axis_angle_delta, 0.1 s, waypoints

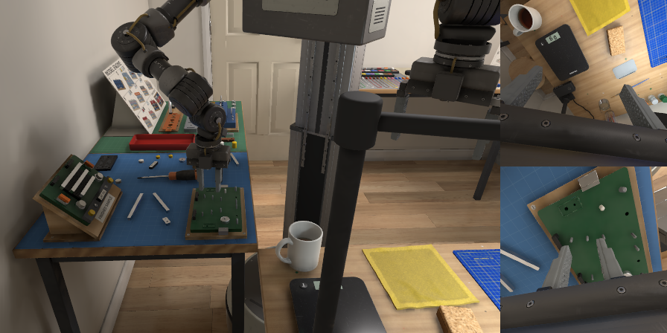R 358 -115 67, 1 0 -100, -47 88 0, 36. L 399 412 363, 0 0 -100, 0 100 0, 110. Camera 998 479 590, -72 -51 -47, -59 81 2

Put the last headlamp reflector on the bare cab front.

right position: -5.8 -10.0 -0.1; rotation: 0.03 0.23 0.97 2.4
left position: -0.1 0.0 0.0; rotation: 0.08 -0.04 1.00 0.4
